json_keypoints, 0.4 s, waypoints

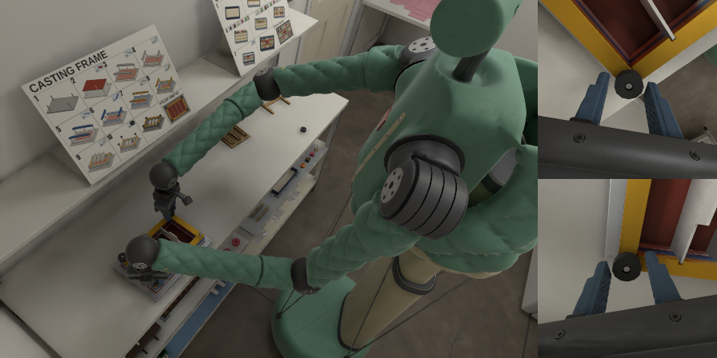R 737 116 896, 0 0 -100, -7 100 0, 39. L 667 371 898, 0 -1 -100, -94 -34 1, 39. Base. Camera 308 741 2027, 10 -62 -78, -95 -29 12
{"right": {"points": [736.9, 116.7, 1016.3, 738.8, 86.8, 896.4, 734.4, 145.9, 896.2]}, "left": {"points": [667.0, 372.3, 1017.8, 638.8, 360.7, 898.0, 694.4, 381.1, 897.6]}, "base": [0.0, 0.0, 0.000]}

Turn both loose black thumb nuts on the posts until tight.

{"right": {"points": [736.9, 116.6, 1016.4, 745.1, 91.8, 896.6, 728.8, 140.2, 896.3]}, "left": {"points": [668.5, 369.9, 1019.6, 646.5, 355.2, 899.8, 688.8, 384.1, 899.4]}}
